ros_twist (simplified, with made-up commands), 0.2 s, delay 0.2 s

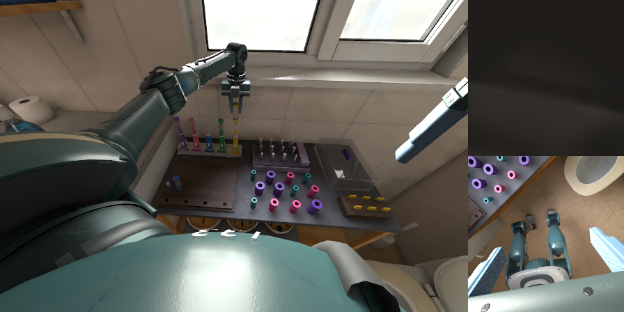R 328 -129 468, 0 0 -100, 0 -100 0, 110. L 619 359 248, 0 0 -100, 47 -89 0, 25. Base. Head 32 47. Camera 97 42 606, 58 36 -73, 53 -85 0

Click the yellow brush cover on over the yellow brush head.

right_twist: {linear: {x: 0.000, y: 0.000, z: 0.000}, angular: {x: 0.00, y: 0.00, z: 0.00}}
right_gripper: {position: 0.110}
left_twist: {linear: {x: 0.001, y: 0.000, z: -0.093}, angular: {x: 0.00, y: 0.00, z: 0.00}}
left_gripper: {position: 0.021}
cmd_vel: {linear: {x: 0.000, y: 0.000}, angular: {z: 0.00}}
head: {pan: 0.00, tilt: 0.00}
